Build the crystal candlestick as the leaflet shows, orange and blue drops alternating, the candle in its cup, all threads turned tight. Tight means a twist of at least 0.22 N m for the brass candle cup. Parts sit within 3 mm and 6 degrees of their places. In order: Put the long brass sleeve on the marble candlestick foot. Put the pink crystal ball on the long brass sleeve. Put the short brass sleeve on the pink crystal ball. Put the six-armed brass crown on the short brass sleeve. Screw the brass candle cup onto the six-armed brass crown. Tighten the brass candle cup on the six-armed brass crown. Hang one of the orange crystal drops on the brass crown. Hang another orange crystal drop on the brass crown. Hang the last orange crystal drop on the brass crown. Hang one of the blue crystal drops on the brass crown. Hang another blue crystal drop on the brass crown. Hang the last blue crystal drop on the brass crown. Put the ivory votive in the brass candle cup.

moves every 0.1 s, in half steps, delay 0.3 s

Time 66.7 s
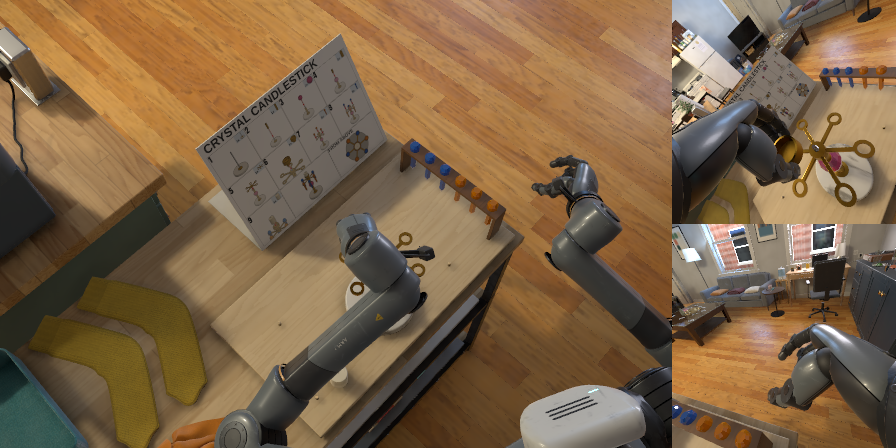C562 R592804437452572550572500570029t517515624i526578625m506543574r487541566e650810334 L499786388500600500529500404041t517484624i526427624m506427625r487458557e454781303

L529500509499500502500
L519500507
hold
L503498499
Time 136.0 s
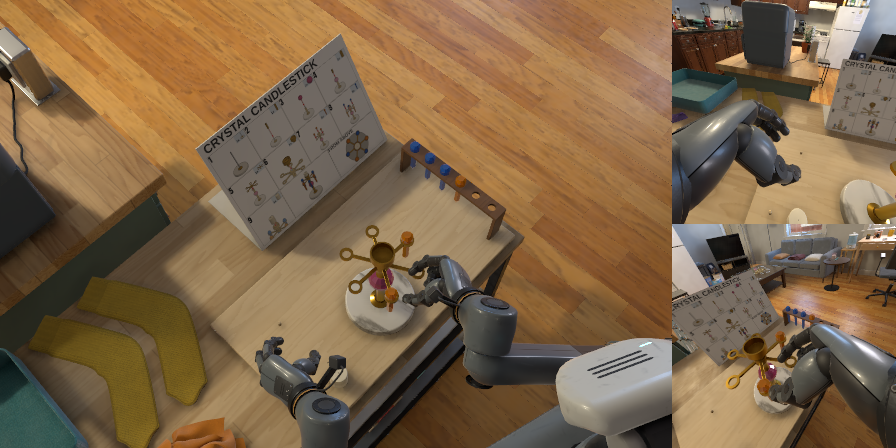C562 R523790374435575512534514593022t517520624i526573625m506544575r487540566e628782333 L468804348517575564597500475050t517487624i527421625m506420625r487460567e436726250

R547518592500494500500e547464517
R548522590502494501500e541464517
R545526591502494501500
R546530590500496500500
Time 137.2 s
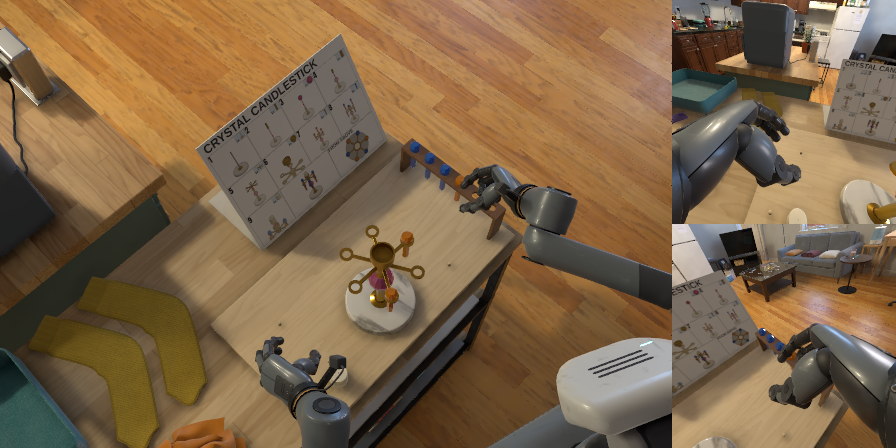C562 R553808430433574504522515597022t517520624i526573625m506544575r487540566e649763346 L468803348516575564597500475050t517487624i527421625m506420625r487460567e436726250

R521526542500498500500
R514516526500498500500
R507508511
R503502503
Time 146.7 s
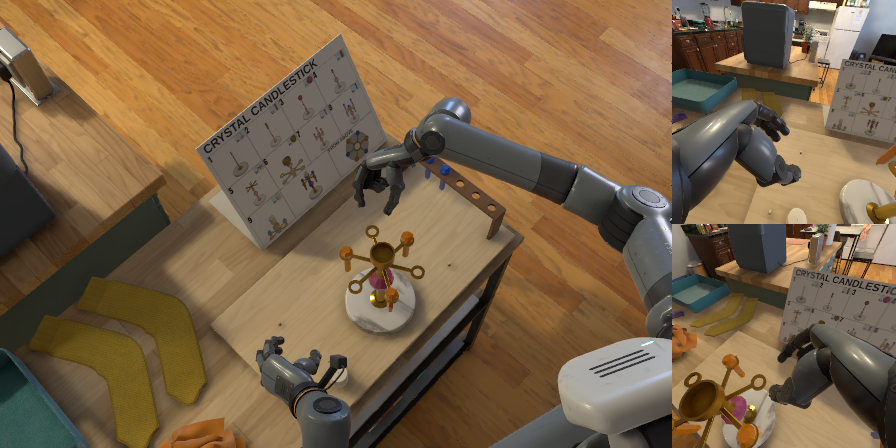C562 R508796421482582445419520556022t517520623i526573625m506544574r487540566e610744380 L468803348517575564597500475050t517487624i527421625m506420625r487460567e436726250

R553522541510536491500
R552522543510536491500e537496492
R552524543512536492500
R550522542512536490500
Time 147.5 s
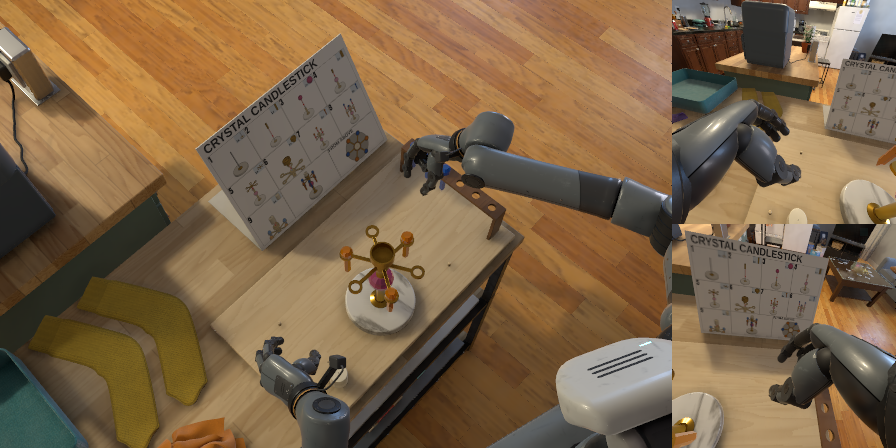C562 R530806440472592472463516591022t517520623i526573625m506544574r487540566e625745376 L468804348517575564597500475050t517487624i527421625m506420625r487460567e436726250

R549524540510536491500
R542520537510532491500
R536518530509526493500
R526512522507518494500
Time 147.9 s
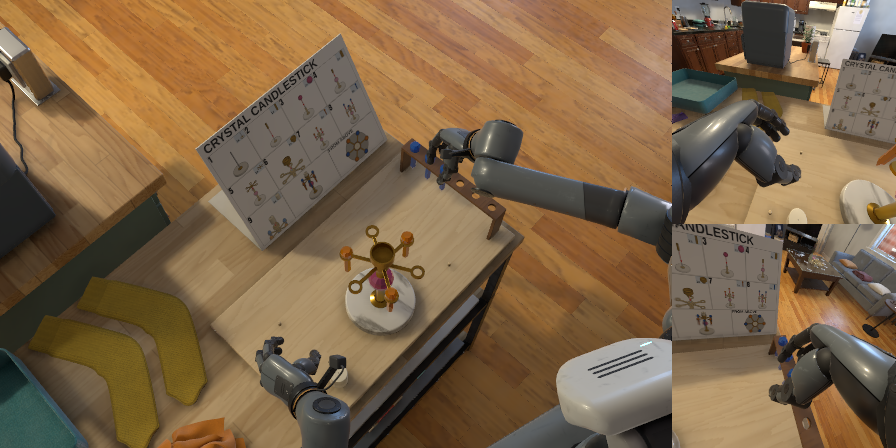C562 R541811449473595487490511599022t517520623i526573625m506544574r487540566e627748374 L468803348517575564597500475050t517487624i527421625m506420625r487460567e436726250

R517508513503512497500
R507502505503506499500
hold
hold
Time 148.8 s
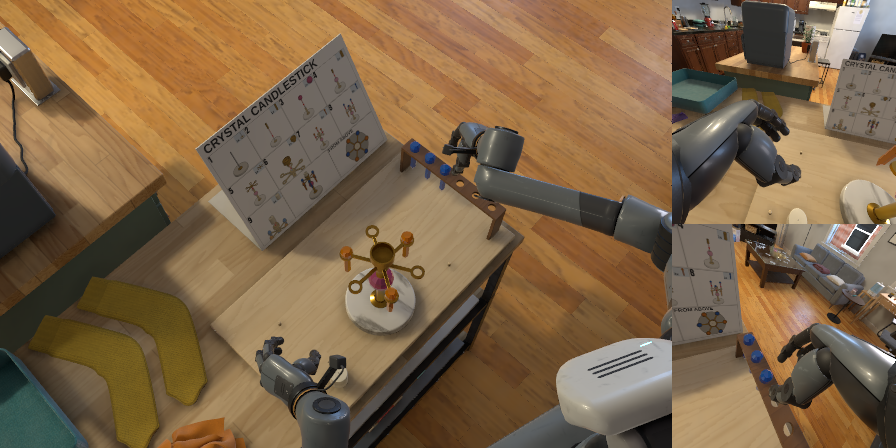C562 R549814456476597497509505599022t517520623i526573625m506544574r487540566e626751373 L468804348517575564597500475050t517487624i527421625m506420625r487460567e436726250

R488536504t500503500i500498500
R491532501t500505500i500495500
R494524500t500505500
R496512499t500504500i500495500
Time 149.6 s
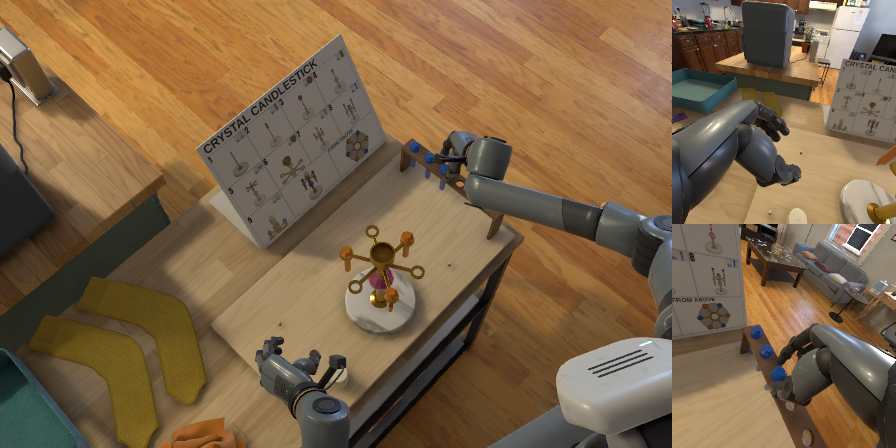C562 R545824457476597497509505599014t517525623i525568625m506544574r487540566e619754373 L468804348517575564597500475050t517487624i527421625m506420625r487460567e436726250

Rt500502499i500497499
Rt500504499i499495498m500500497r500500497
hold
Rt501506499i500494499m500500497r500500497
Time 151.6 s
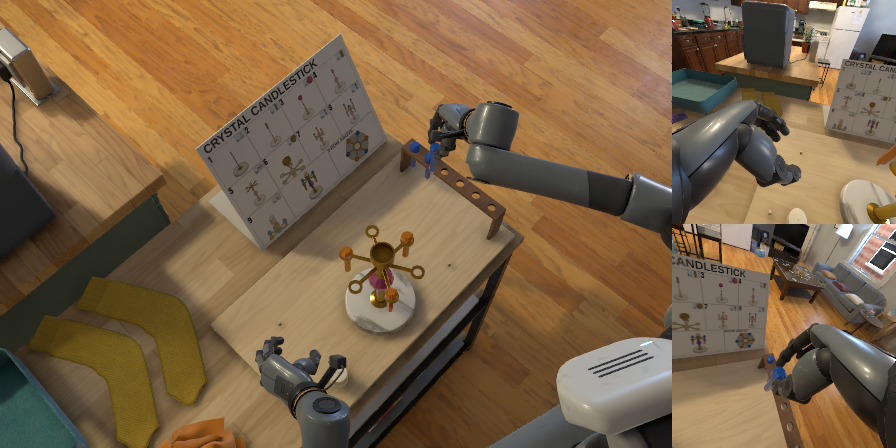C562 R533786443478597492483505598009t517528624i525563625m506544568r487541561e627740378 L468803348517575564597500475050t517487624i527421625m506420625r487460567e436726250

R437460429500462500500
R435460429498462499500
R436460431498462499500
R435460429499460502500
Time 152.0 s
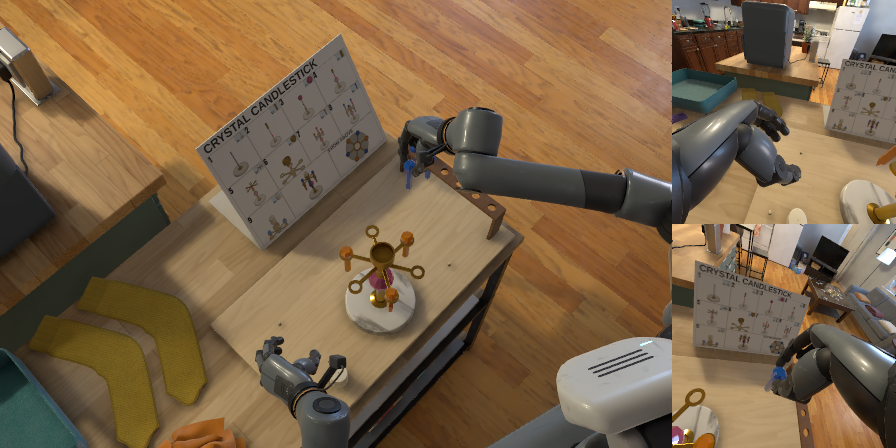C562 R520779430481597487459504591009t517528624i525563625m506544568r487541561e625738379 L468804348517575564597500475050t517487624i527421625m506420625r487460567e436726250

R435460429499460502500
R437464428500462500500
R447476425498462499500e462486509
R457488420498462499500
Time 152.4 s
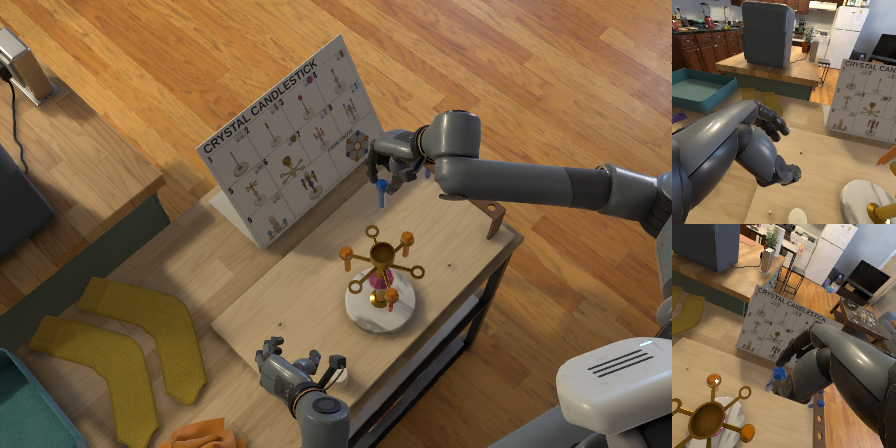C562 R506770415485597482435505576009t517528624i525563625m506544568r487541561e618736382 L468804348517575564597500475050t517487624i527421625m506420625r487460567e436726250

R473506417500462500500
R485522413500462500500
R497532422500466500500
R500530432499472502500
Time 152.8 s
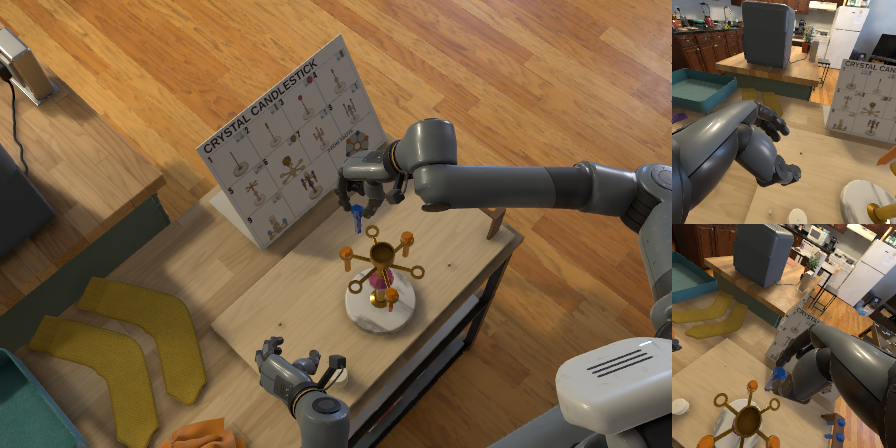C562 R495766398492597478416505554009t517528624i525563625m506544568r487541561e610734384 L468804348517575564597500475050t517487624i527421625m506420625r487460567e436726250

R500524449497480501500
R501518468498486499500
R501508485
hold
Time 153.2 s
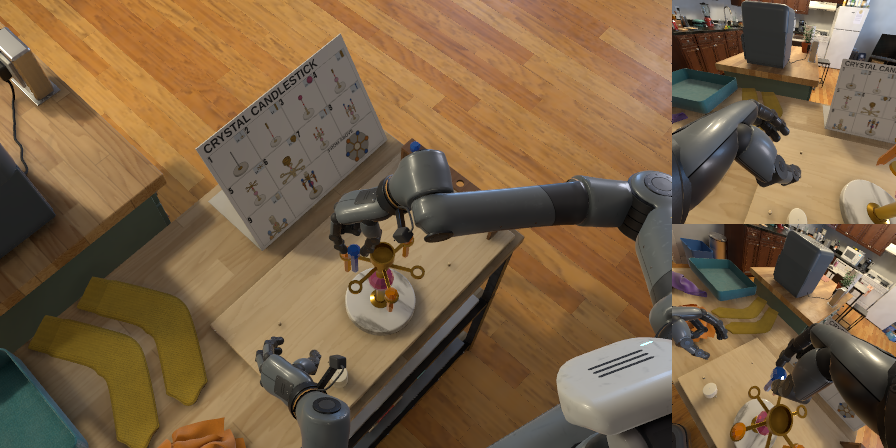C562 R495772382497597477406505533009t517528624i525563625m506544568r487541561e609738383 L468804348517575564597500475050t517487624i527421625m506420625r487460567e436726250

hold
hold
hold
R498514499
R496530499
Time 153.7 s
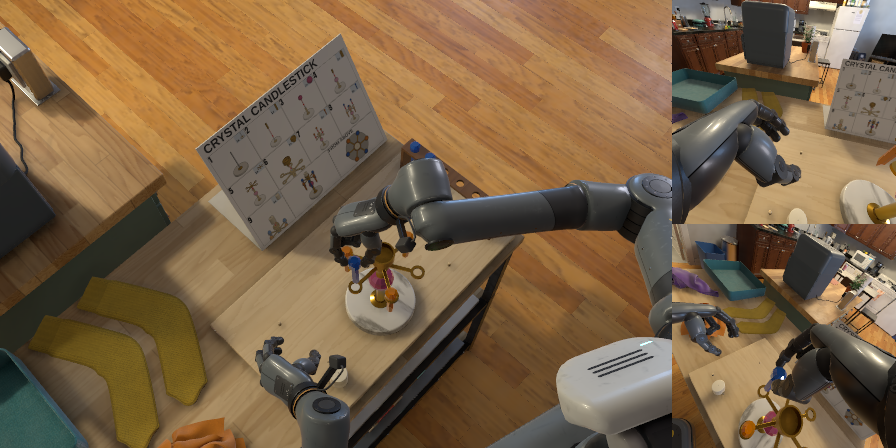C562 R495774379498597476404505529009t517528624i525563625m506544568r487541561e609739382 L468804348517575564597500475050t517487624i527421625m506420625r487460567e436726250

R498550499
R503564499
R503568499
R503564499
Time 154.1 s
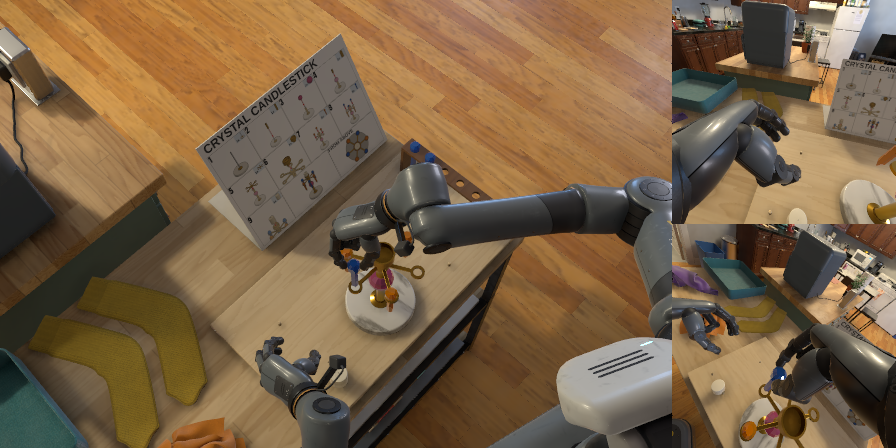C562 R494778379498597476405505529009t517528624i525563625m506544568r487541561e609740382 L468804348517575564597500475050t517487624i527421625m506420625r487460567e436726250

R503552499
R501540498t502504499i500495498m500500499r500500499
R501528498t501501500i500498500m500500499
R500520500t500499500i500501500m500500501r500500501
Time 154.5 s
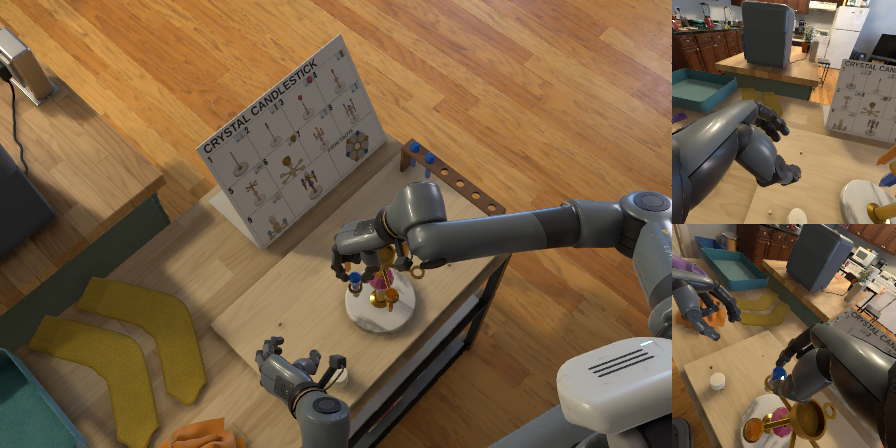C562 R495792379498597476405505529009t517528624i525563625m506544568r487541561e609746379 L468804348517575564597500475050t517487624i527421625m506420625r487460567e436726250

R500512500i500502500m500500501r500500501
R500504500t499498500i500502500
Rt500498500i500503500
Rt500495500i501506500m500500501r500500501
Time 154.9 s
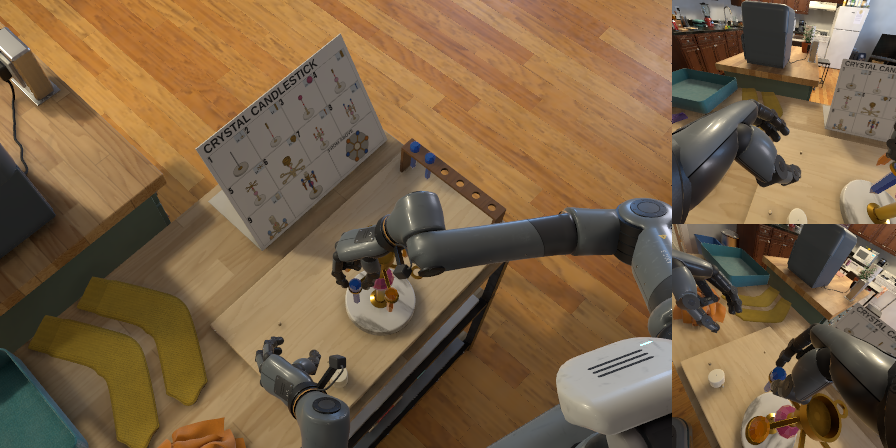C562 R495798379498597476404505529011t517527624i525564625m506544568r487541561e609749378 L468804348517575564597500475050t517487624i527421625m506420625r487460567e436726250

Rm500500504r500499503
Rm500500505r500499504
Rm500500505r500499504
R502498501t500499500i500501500
R500484504t500498500i500502500
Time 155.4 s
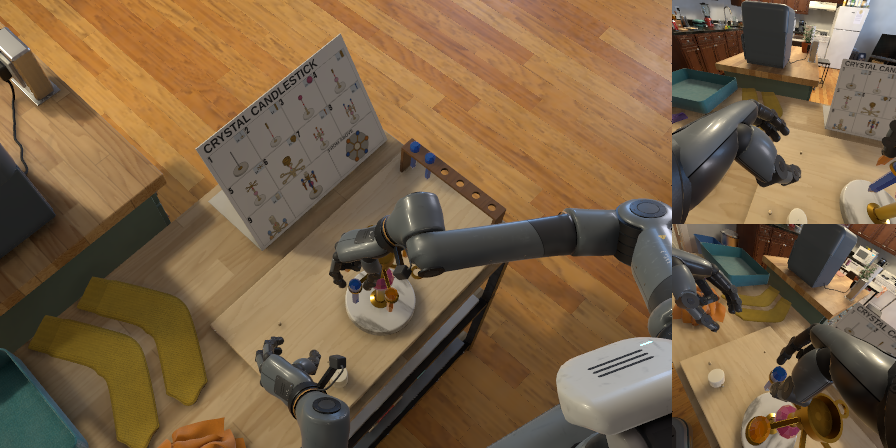C562 R495798379498597476405505529018t517522624i526570625m506543571r487541563e609749378 L468804348517575564597500475050t517487624i527421625m506420625r487460567e436726250

R501464509r500500501e502478511
R501444520499502502500e503468516
R500434534499506502500
R502446558496516505500
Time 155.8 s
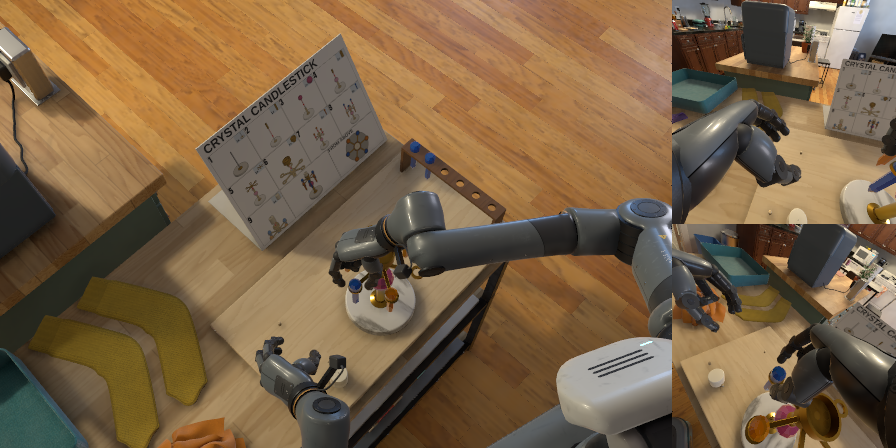C562 R495797379498597476405505529020t517521624i526572625m506544574r487540566e609749378 L468804348517575564597500475050t517487624i527421625m506420625r487460567e436726250

R503470578491526507500
R506492588490532509500
R510504587489534511500
R521512582489536511500
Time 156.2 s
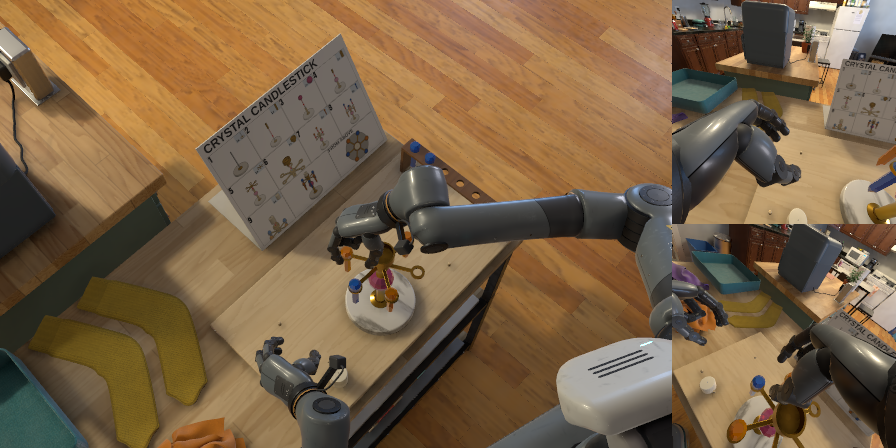C562 R495785387495597476406504535022t517520624i526573625m506544574r487540567e610743381 L468803348517575564597500475050t517487624i527421625m506420625r487460567e436726250

R532520576492534510500
R545528568492534510500
R553534564491534512500
R555536563489536511500
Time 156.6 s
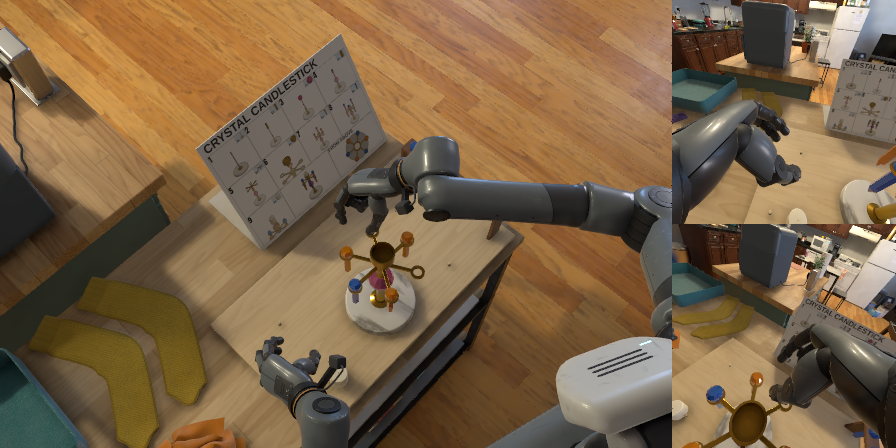C562 R497785405481594471418501557022t517520624i526573625m506544574r487540567e613744380 L468804348517575564597500475050t517487624i527421625m506420625r487460567e436726250

R556538561490534509500
R556538561492534510500e534514483
R556538561492534510500
R557538560490534509500
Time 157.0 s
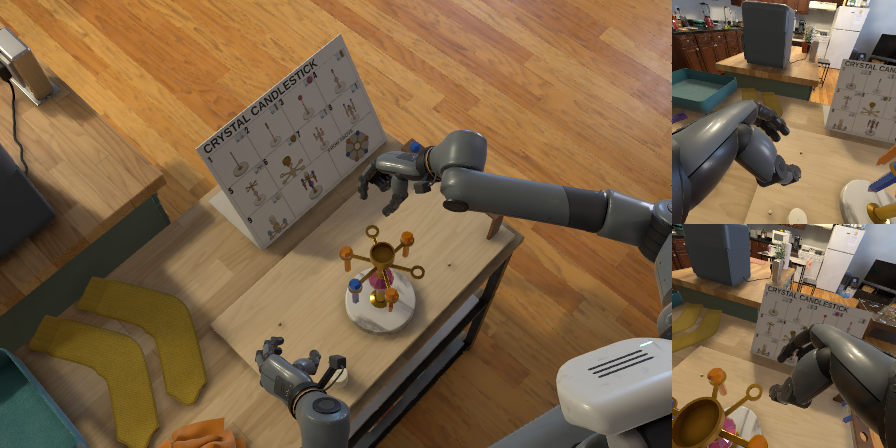C562 R507791419466590471435500576022t517520624i526573625m506544574r487540567e621748376 L468803348517575564597500475050t517487624i527421625m506420625r487460567e436726250

R556538561490534509500
R556538561491536512500
R556538561491536512500
R557538560490534509500
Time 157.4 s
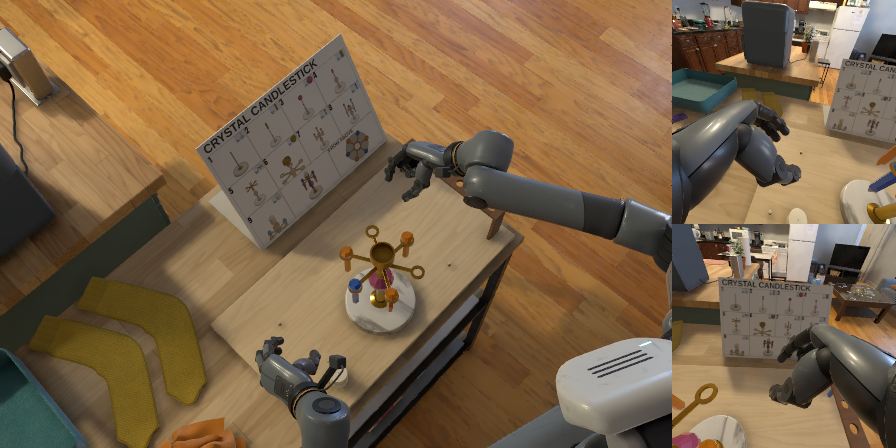C562 R519799432453585475455502589022t517520624i526573625m506544574r487540567e628752372 L468804348517575564597500475050t517487624i527421625m506420625r487460567e436726250

R555536559490534509500
R555538559490534509500
R553536558492534510500
R547534552493530508500
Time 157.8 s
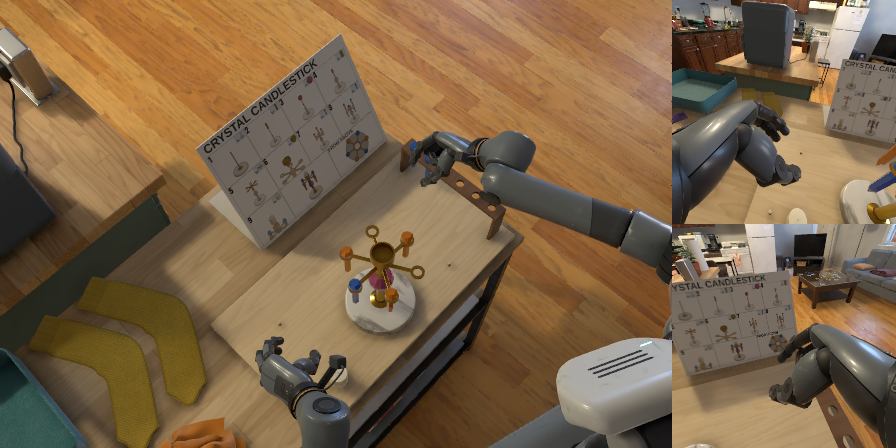C562 R531807446441579483479506598022t517520624i526573625m506544574r487540567e629757368 L468803348517575564597500475050t517487624i527421625m506420625r487460567e436726250

R540528543493526506500
R529518532496518505500
R518512520499512504500
R509504510
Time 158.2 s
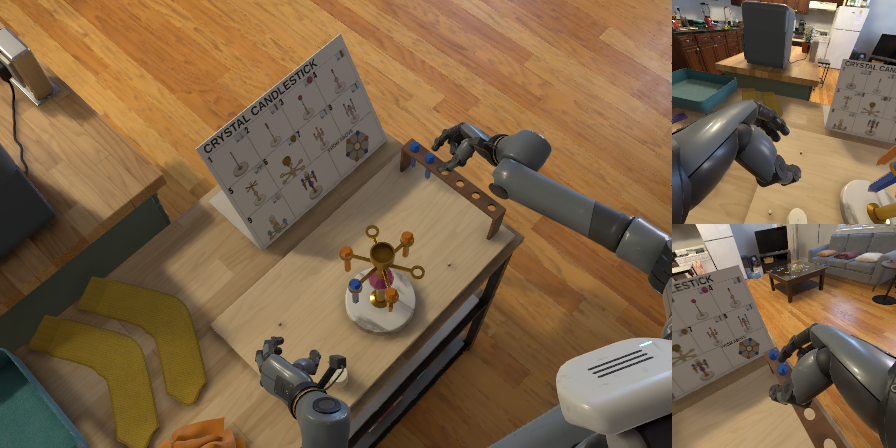C562 R542815458433574492502512599022t517520624i526573625m506544574r487540567e627761366 L468804348517575564597500475050t517487624i527421625m506420625r487460567e436726250

R503502503
hold
hold
hold
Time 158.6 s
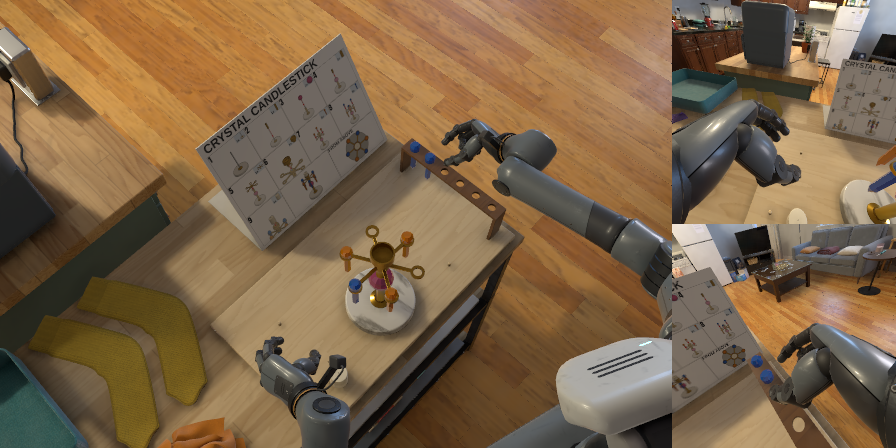C562 R547818463430572498512515598022t517520624i526573625m506544574r487540567e625762365 L468804348517575564597500475050t517487624i527421625m506420625r487460567e436726250

R488508504
R478518509
R469524508
R469526508t500504500i499496500
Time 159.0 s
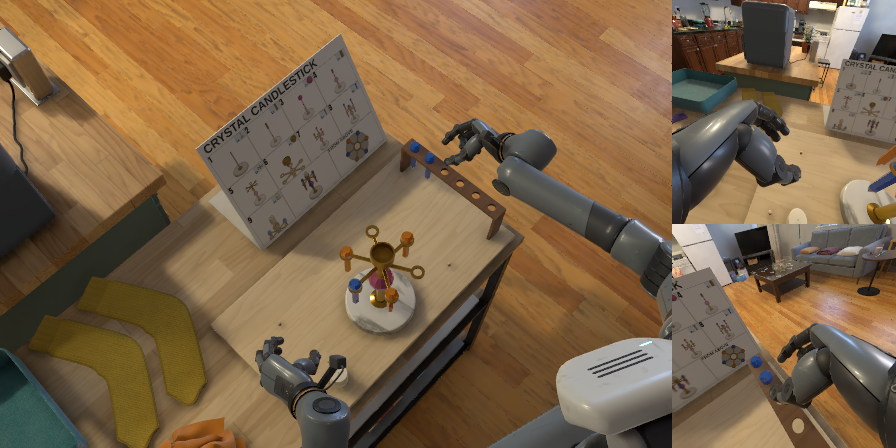C562 R546818463430572498512514598022t517520624i526573625m506544574r487540567e625762365 L468804348517575564597500475050t517487624i527421625m506420625r487460567e436726250

R475524504t500506500i499494500
R481518499i499494500
R490510498t500505500i499493500
Rt500504500i499493500
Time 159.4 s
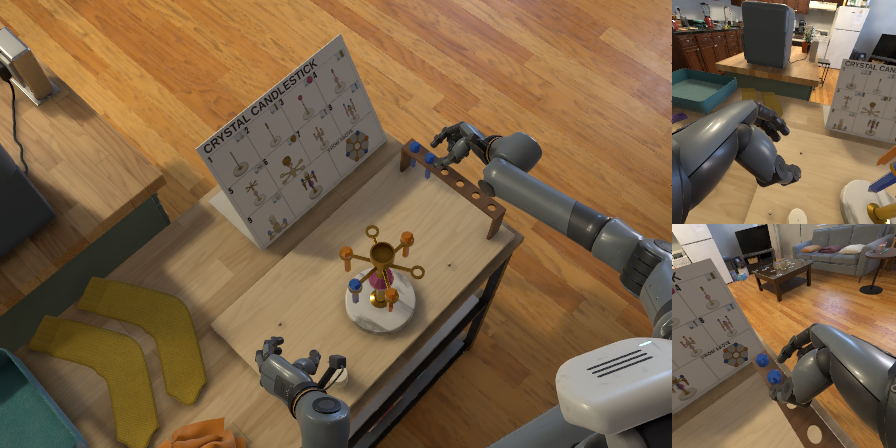C562 R540824465430572497511515598017t517523624i526570625m506544574r487540567e615763367 L468804348517575564597500475050t517487624i527421625m506420625r487460567e436726250

Rt500504500i499493500
Rt501501500i500497499
Rt501505499i500494498m500500499r500500499
Rm500500497r500500497
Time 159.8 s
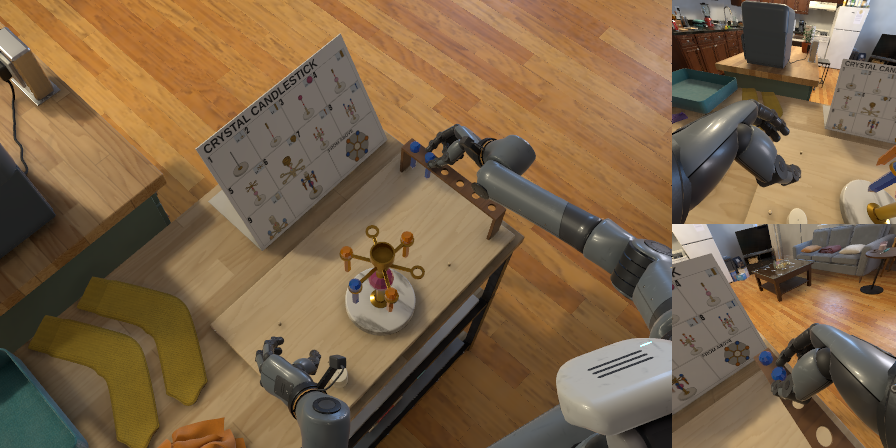C562 R538825465430572498512514598010t516527624i525563626m506544574r487540567e614764367 L468803348517575564597500475050t517487624i527421625m506420625r487460567e436726250

Rt500507498i499493498
Rm500500497r500500497
Rm500500497r500500497
Rt501506499m500500497
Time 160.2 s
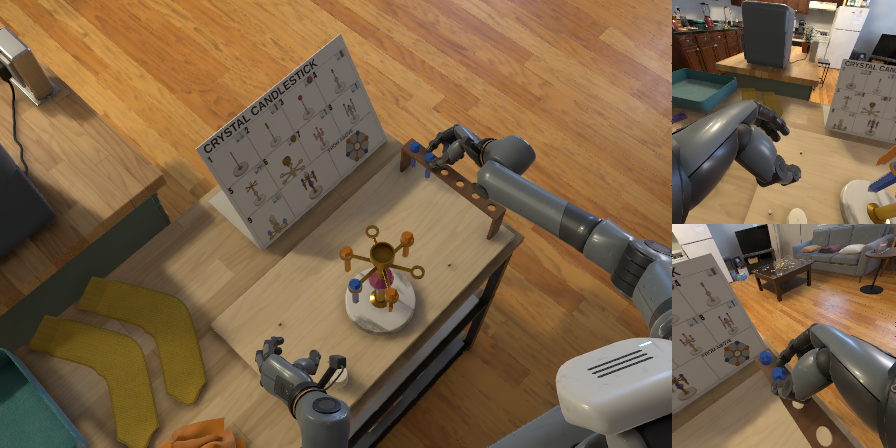C562 R538825465430572498512514598009t517527624i525562625m506544572r487540565e614764367 L468804348517575564597500475050t517487624i527421625m506420625r487460567e436726250

R500498500
R500484500m500501498r500501498
R500464500e522488504
R502438501
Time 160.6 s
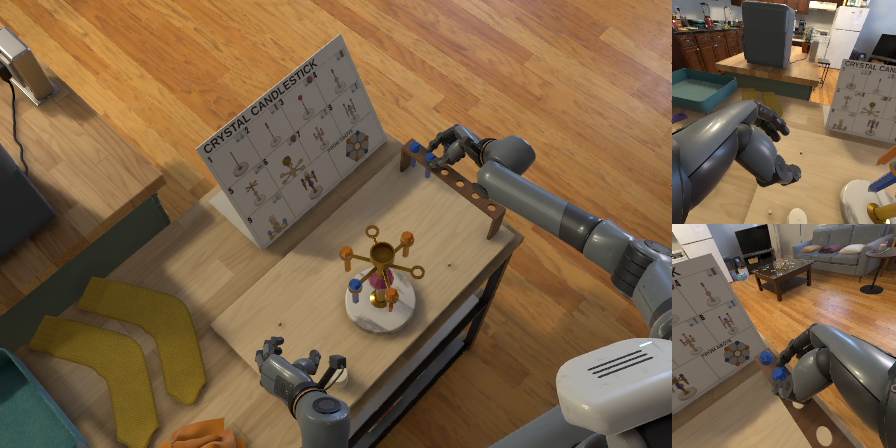C562 R538825465430572498512515598009t516528623i525562625m506544569r487540561e614764367 L468804348517575564597500475050t517487624i527421625m506420625r487460567e436726250

R503420499
R501412498
R499410497
R492416486498498499500
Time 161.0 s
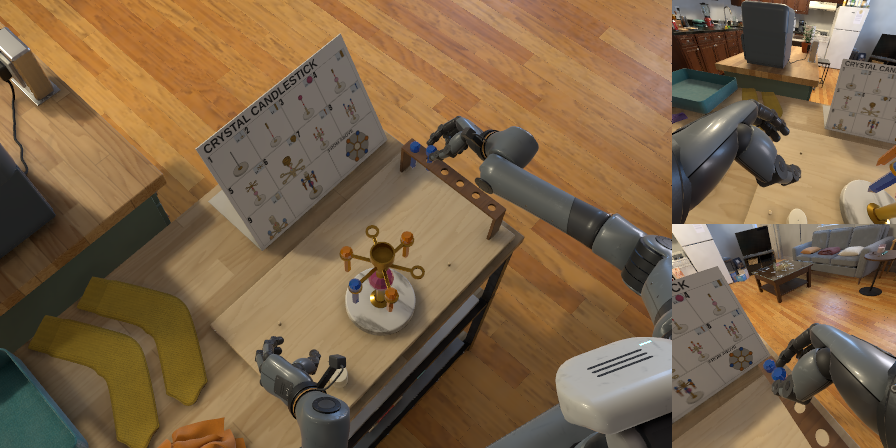C562 R539816465431572498512514598009t516527624i525562625m506545567r487541560e618762368 L468804348517575564597500475050t517487624i527421625m506420625r487460567e436726250

R483422472498494499500
R470434448500486500500e527482502
R458446429500482500500e526486499
R453454419500480500500
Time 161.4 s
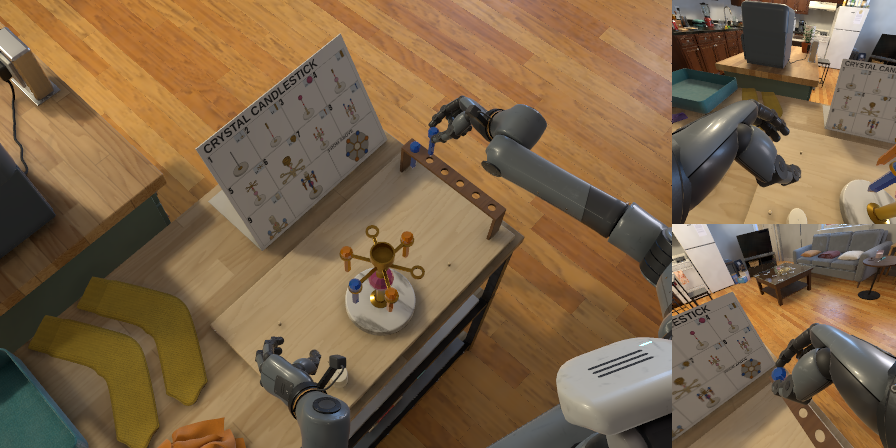C562 R537797463431572497511515598009t516528624i525562625m506545567r487541560e624758369 L468804348517575564597500475050t517487624i527421625m506420625r487460567e436726250

R452456418499478502500
R452456418499478502500
R452458418500480500500
R452458418498480499500
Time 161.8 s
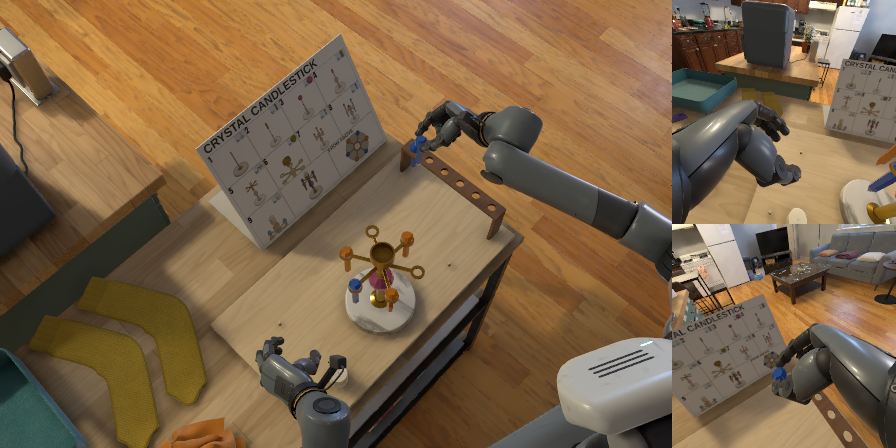C562 R527785446432572487497514599009t516527624i525562625m506545567r487541560e630755368 L468804348517575564597500475050t517487624i527421625m506420625r487460567e436726250

R450458417498478499500
R450464415500478500500e492492510
R452476418500480500500
R457492426499482502500t503506499r500501500
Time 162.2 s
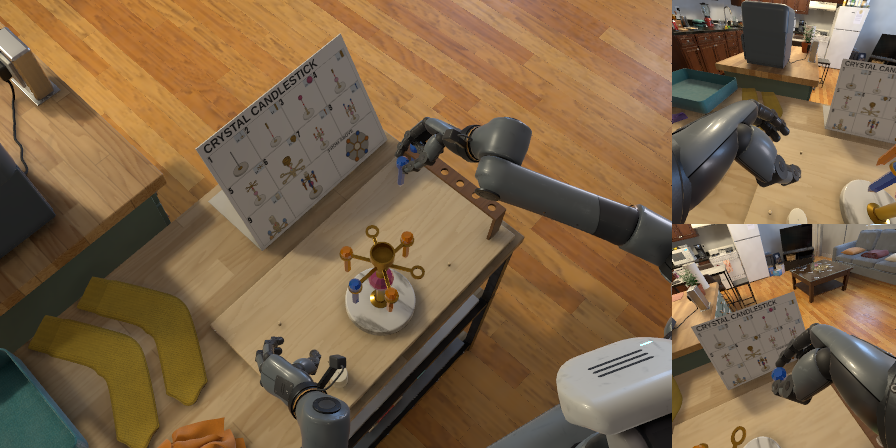C562 R518777430434572478484515598009t516527624i525562625m506545567r487541560e630755368 L468804348517575564597500475050t517487624i527421625m506420625r487460567e436726250

R462506437499484502500
R474512456498488499500
R483508470498492499500
R492504486
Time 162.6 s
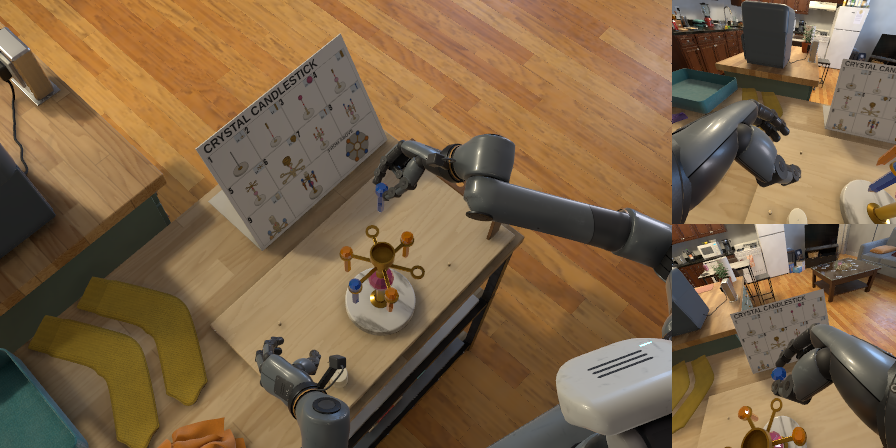C562 R508773413438572470471515594009t516527624i525562625m506545567r487542560e628755369 L468804348517575564597500475050t517487624i527421625m506420625r487460567e436726250

hold
hold
hold
hold
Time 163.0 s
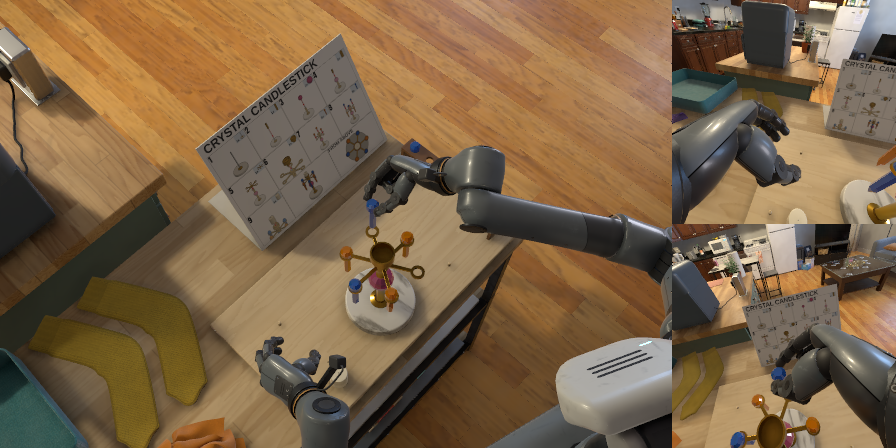C562 R505775408439572466466515593009t517527624i525562625m506545567r487542560e626757369 L468804348517575564597500475050t517487624i527421625m506420625r487460567e436726250

R500512504
R500530506
R501550503
R501564498
R501570498t500506499
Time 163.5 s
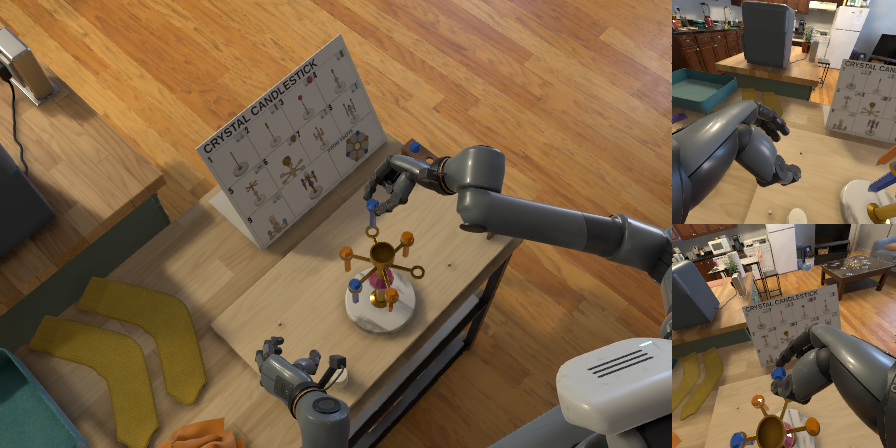C562 R505775408439572466466515593009t517527624i525562625m506545567r487542560e626757369 L468804348517575564597500475050t517487624i527421625m506420625r487460567e436726250

R501566498
R501554498
R503542499t501505499i500495499e501508492
R500530500t501502500i500498500
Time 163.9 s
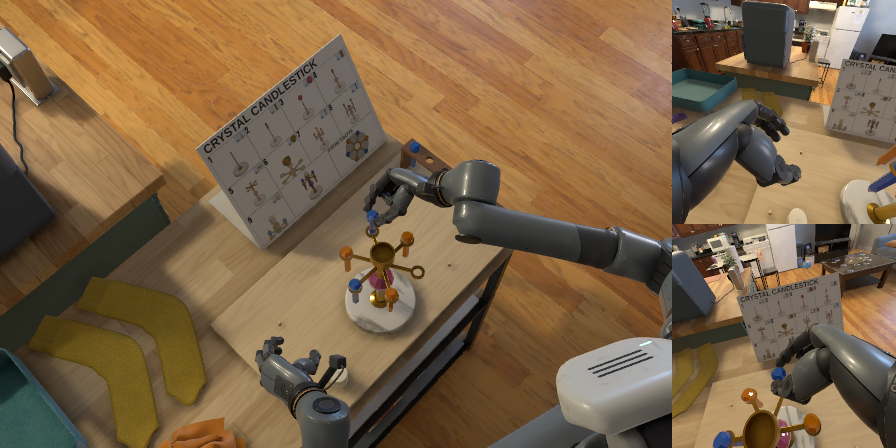C562 R505788409439572466466516593009t517527624i525562625m506545567r487542560e625761366 L468804348517575564597500475050t517487624i527421625m506420625r487460567e436726250

R500522500t500499500i500501500
R500512500t500498500i500501500
Rt500498500i500502500
Rt500498500i500503500
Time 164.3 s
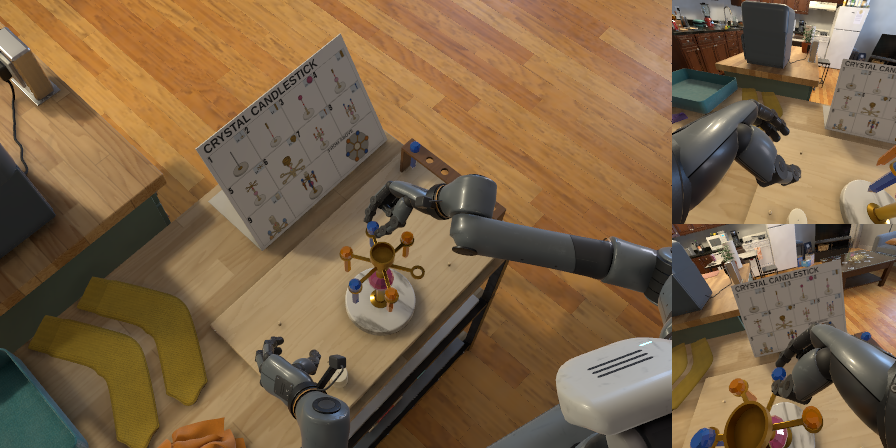C562 R505798408439572466466515593010t516527624i525562626m506545567r487542560e625764363 L468803348517575564597500475050t517487624i527421625m506420625r487460567e436726250

Rt501495500i501506500m500500501r500500501
Rt501498500m500499504r500499504
Rm500500505r500499505
Ri500501499m500500505r500499505
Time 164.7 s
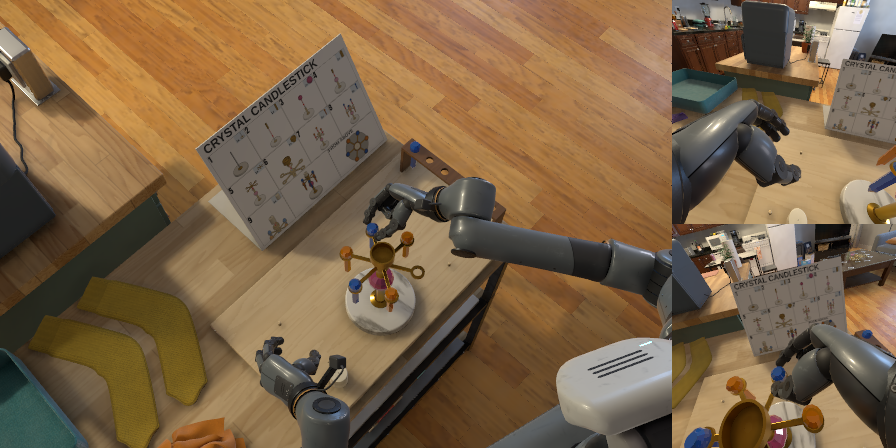C562 R505799408439572466466515593014t516524624i525565626m506545567r487542560e625764363 L468804348517575564597500475050t517487624i527421625m506420625r487460567e436726250

R502498501m500500504
R511486506t500497500i500504500
R523474513r500500501
R540462525500502500500i500503500
